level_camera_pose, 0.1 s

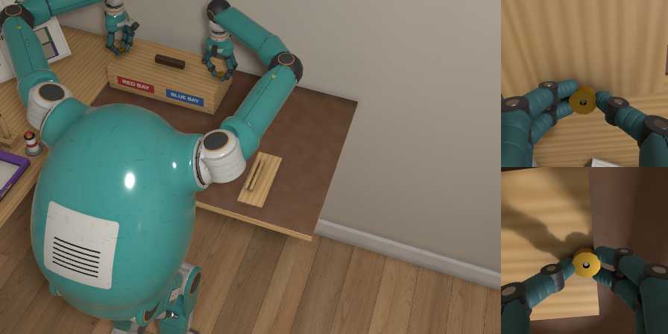R -48 1245 1473, 1 100 0, 93 -1 -37, 17, tips 0 -17 145, 12 18 147, -12 15 146. L -376 1246 1585, 0 100 0, -52 0 -85, 16, tips 0 18 145, 12 -14 146, -12 -17 146. Base. Camera 1349, 3 75 66, 100 -4 0
R488811618501600500593499463017t500500500i500500500m500500500 L406812646500600500448500415016t500500500i500500500m500500500 B500500500

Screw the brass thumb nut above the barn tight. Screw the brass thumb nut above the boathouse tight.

R488811618501600500592499462002t500520491i500483494m500487495 L406812646500600500446500416001t500481492i500514494m500516494
